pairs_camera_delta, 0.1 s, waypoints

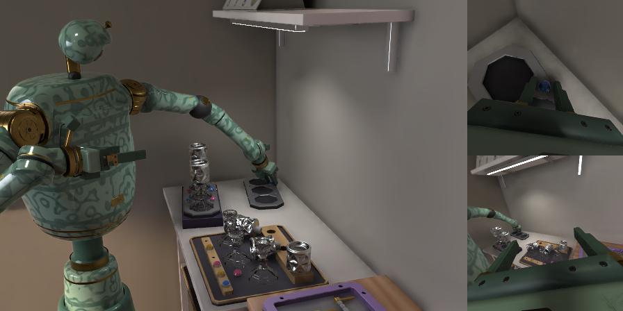R -247 -7 1136, 75 -14 65, 66 9 -75, 110. L 165 114 2138, 39 65 65, 75 17 -63, 33. Base. Camera 784, -3 -95 -30

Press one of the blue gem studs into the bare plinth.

R: position x=+0 y=+0 z=+1 rotation rx=-0.1 ry=+0.1 rz=-0.1 | L: position x=-1 y=-19 z=-6 rotation rx=+0.0 ry=+0.0 rz=+0.1 | base forward=+0 left=+0 turn_left=+0.0
